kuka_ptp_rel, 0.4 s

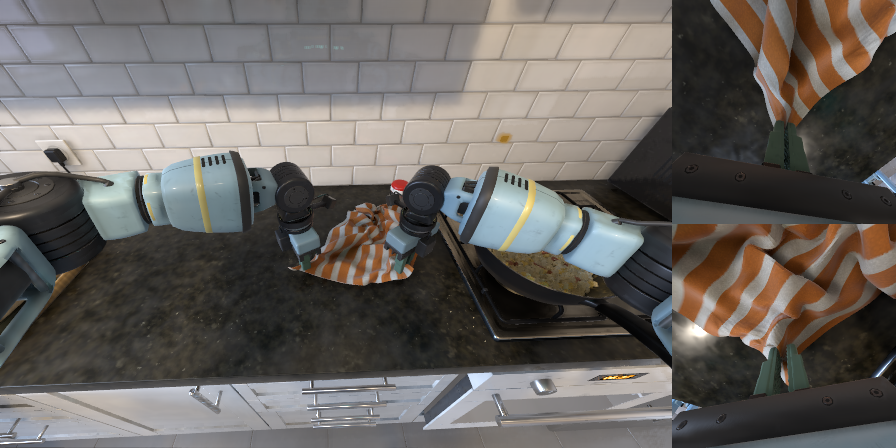R joints 95 33 -85 92 83 -88 22, 505 -154 956, -2 4 -100, 60 -80 -4, 10. L joints 106 21 -100 86 93 -78 3, 508 73 961, -1 -4 -100, -88 -47 3, 3. Torso joints 482. Base. Head 0 42. Camera 143 0 1411, 74 0 -67, 0 -100 0

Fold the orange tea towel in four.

R: PTP_REL {A1 0.23, A2 0.42, A3 0.47, A4 1.07, A5 0.38, A6 -0.13, A7 0.08}
R: GRIP(5.1)
L: PTP_REL {A1 0.25, A2 1.12, A3 0.48, A4 1.38, A5 0.01, A6 0.13, A7 0.79}
L: GRIP(0.0)
